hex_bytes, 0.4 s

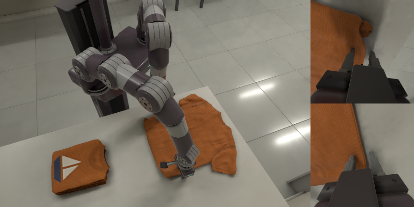R 123 911 266, 1 100 0, 33 -1 -94, 40. L 11 912 570, 0 100 0, -35 0 94, 41. Base. Camera 1732, 0 82 58, 100 0 0

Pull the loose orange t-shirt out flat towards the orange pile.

8097FD8258008008009227F980581E8008008008FB800800800
